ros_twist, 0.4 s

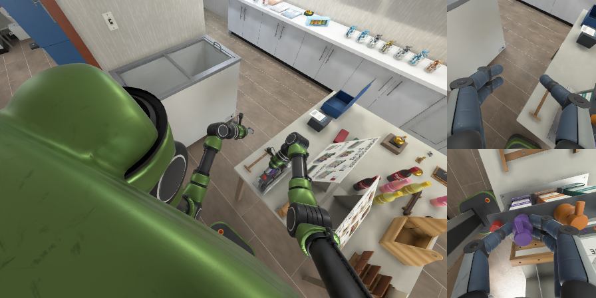R 526 79 180, 0 0 -100, 95 -30 0, 24, tips 0 -21 145, 12 20 146, -12 20 146. L 576 332 306, 72 27 -64, 35 -94 0, 61, tips 0 39 145, 12 -38 147, -12 -38 146. Base. Camera 86 46 1008, 39 33 -86, 65 -76 0

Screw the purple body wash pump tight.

right_twist: {linear: {x: 0.000, y: 0.000, z: 0.000}, angular: {x: 0.00, y: 0.00, z: 0.00}}
right_gripper: {position: 0.009}
right_thumb: {thumb_x: 0.000, thumb_y: -0.006, thumb_z: 0.003}
right_index: {index_x: 0.000, index_y: 0.004, index_z: 0.003}
right_middle: {middle_x: 0.000, middle_y: 0.007, middle_z: 0.001}
left_twist: {linear: {x: 0.000, y: 0.000, z: 0.000}, angular: {x: 0.00, y: 0.00, z: 0.00}}
left_gripper: {position: 0.061}
left_thumb: {thumb_x: 0.000, thumb_y: 0.000, thumb_z: 0.000}
left_index: {index_x: 0.000, index_y: 0.000, index_z: 0.000}
left_middle: {middle_x: 0.000, middle_y: 0.000, middle_z: 0.000}
cmd_vel: {linear: {x: 0.000, y: 0.000}, angular: {z: 0.000}}
